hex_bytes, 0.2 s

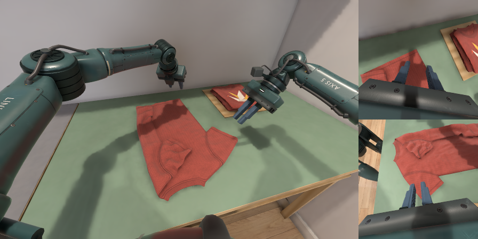R 204 307 384, -58 79 -17, -38 -8 92, 15. L -15 301 623, 16 83 54, 96 -1 -28, 42. Base. Head 11 39. Camera 440, 0 63 78, 100 0 0

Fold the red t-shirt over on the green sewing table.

800800800800800800DDF8008008008008008009FB8DE67B836800800
